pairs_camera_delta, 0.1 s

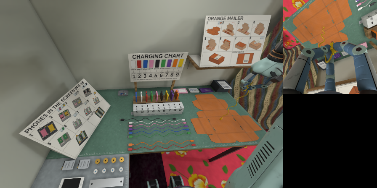R 529 -33 498, 3 69 73, -55 -59 58, 2, tips 0 -4 145, 14 8 143, -5 4 145. Base. Camera 695, 0 -71 -71

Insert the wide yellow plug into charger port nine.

position x=-6 y=+15 z=+16 rotation rx=+0.1 ry=+0.1 rz=-0.1 grip=+22 thumb thumb_x=+0 thumb_y=+23 thumb_z=-16 index index_x=-26 index_y=-14 index_z=-18 middle middle_x=+27 middle_y=-17 middle_z=-25
